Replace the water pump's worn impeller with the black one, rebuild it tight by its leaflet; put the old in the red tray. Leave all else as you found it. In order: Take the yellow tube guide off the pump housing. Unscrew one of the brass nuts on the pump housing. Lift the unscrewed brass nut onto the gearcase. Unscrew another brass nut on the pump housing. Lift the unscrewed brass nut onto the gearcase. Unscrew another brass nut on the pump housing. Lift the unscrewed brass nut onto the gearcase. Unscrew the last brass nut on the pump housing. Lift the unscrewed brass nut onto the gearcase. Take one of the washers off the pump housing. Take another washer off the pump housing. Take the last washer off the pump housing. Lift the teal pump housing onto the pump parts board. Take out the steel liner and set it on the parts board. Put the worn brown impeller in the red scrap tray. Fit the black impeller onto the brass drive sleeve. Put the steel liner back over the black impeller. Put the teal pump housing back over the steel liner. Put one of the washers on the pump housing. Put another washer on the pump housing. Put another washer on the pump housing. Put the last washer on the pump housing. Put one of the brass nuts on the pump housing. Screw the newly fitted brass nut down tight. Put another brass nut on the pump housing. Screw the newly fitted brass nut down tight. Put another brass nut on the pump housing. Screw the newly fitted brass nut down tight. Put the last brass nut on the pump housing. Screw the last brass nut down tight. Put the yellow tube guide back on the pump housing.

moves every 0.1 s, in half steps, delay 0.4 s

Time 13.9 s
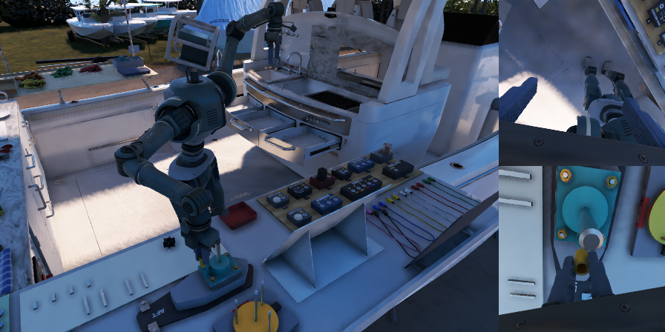C531 R462683420499600500581501441017e405624469 L527585644500600500470500405110e479559695

R434556459e507492496
R447558464e525492491
R463558471e536494489
R480550483e533498492
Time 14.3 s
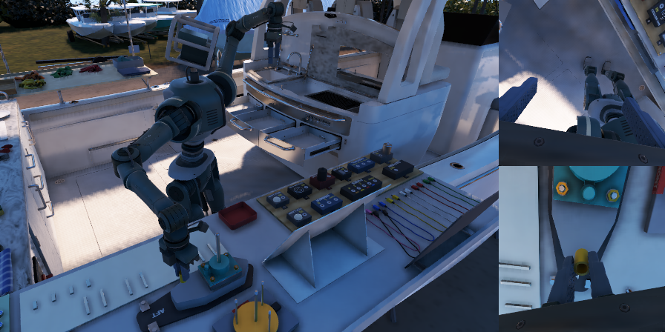C531 R447692410499600500581501441017e403625470 L527585644500600500470500405110e479559695

R493540493e524506494 Le500500497
R499528499
R499524501
R501514501
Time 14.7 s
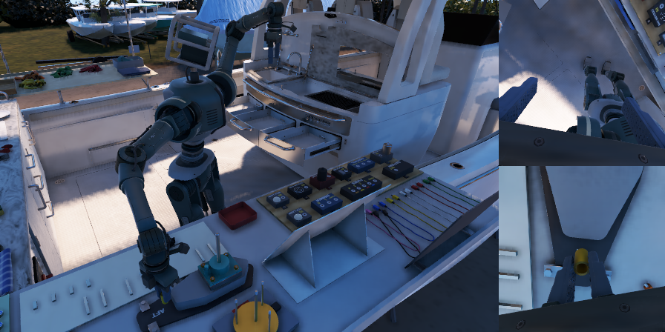C531 R436705403500600500581500441017e410624468 L527585644500600500470500405110e479559695

R501506501500500500516
hold
hold
R500500500
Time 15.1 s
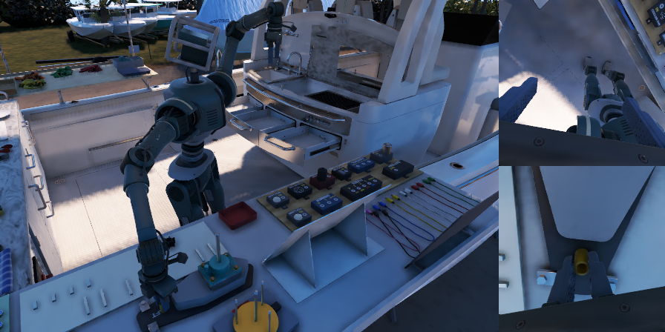C531 R436711403500600500581500441018e412625468 L527585644500600500470500405110e479559695

hold
hold
hold
R500482500
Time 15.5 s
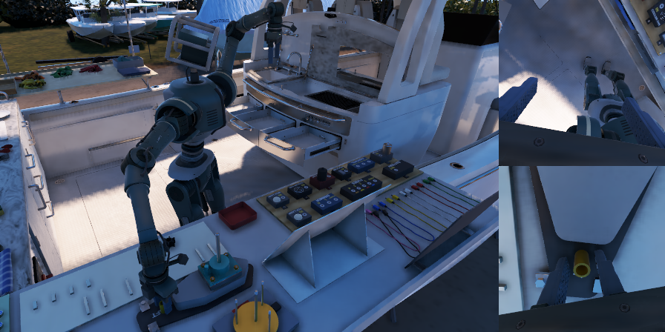C531 R436711403500600500581500441033e413625468 L527585644500600500470500405110e479559695

R504462502500502500486
R521450508500508500500
R540450515500512500500
R563458516500516500500
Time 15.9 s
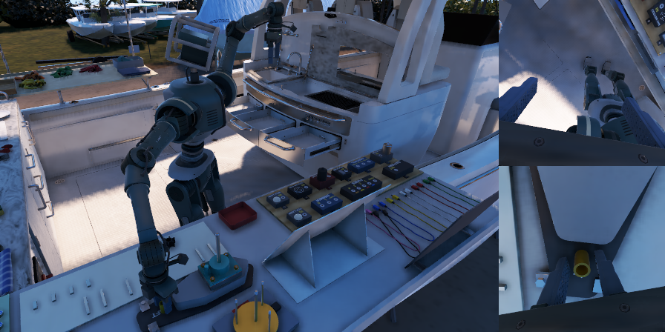C531 R436710403500600500581500441033e412625468 L527585644500600500470500405110e479559695

R580466520501518501500
R589470522501518501500
R588472523500518500500
R579474529500516500500
